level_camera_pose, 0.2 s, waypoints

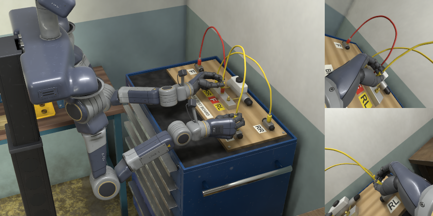R 253 1014 1362, 52 24 82, 85 -16 -49, 9, tips 16 36 124, 23 59 124, 6 60 125, -10 42 56, -22 42 51. L 226 1017 1594, 99 16 -4, -6 11 -99, 9, tips 16 -36 124, 23 -60 125, 6 -60 126, -10 -43 56, -22 -42 51. Base. Camera 1124, -1 58 81, 100 1 0
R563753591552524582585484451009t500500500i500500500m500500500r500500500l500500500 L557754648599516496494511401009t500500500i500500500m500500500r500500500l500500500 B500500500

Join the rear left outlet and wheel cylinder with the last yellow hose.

R565756591555517582583486446000t501517494i499493498m500491496 L561756644599515508506513401000t501481493i500508497m499511496l501501501
